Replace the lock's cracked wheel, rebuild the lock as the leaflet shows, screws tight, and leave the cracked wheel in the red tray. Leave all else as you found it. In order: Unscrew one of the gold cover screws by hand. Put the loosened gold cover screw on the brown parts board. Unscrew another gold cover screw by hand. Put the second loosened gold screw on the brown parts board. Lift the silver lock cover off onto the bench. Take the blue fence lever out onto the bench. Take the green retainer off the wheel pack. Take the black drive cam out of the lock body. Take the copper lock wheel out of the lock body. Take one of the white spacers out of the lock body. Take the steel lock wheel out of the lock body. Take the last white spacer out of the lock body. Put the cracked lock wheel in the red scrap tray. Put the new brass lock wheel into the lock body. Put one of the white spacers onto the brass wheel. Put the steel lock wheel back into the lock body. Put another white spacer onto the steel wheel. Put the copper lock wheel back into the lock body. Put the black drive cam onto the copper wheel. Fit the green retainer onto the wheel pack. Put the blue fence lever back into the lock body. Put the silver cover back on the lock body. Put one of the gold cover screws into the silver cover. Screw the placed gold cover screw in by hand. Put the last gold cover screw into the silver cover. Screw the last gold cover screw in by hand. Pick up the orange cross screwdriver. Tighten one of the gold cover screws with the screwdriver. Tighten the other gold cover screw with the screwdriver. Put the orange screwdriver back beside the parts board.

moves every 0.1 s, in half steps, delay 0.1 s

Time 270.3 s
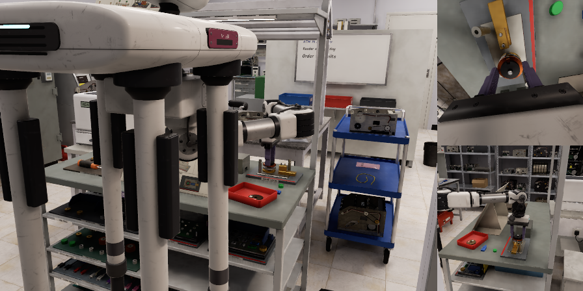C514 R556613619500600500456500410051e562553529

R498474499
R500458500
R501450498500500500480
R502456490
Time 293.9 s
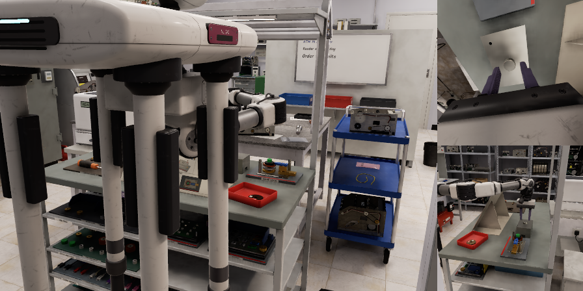C514 R517604642500600500456500410042e546548557

hold
R500500500
hold
hold
R501514503
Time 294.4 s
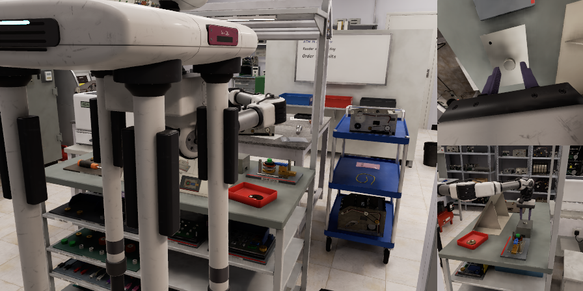C514 R517603642500600500456500410042e546548557

R501526503
R499530502
R499526502
R499516502
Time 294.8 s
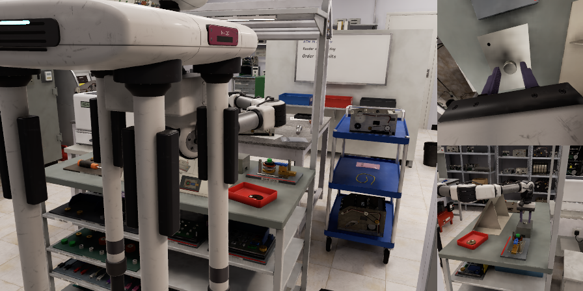C514 R517609642500600500456500410042e546550557

R500508500500500500460
R500502500500500500460
R500500500500500500460
R500500500500500500460
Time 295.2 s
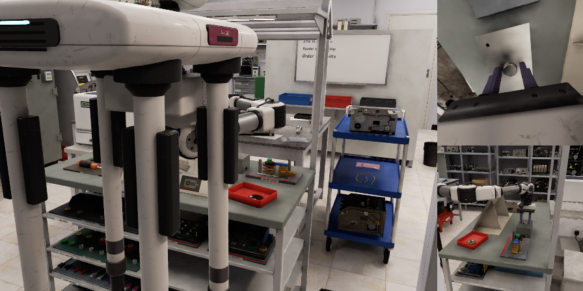C514 R517610642500600500456500410032e546552557

hold
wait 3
R500486500
R503466499
R511438494e503466493
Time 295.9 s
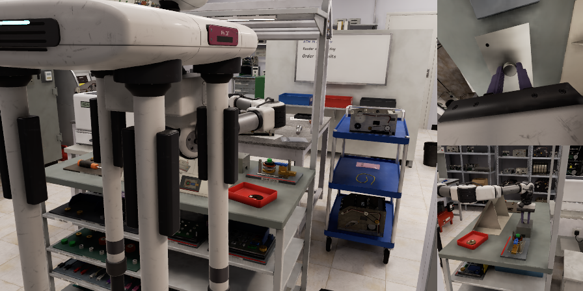C514 R517608642500600500457500410027e546551557

R524418485e508452482
R548410471
R571414460
R588432452
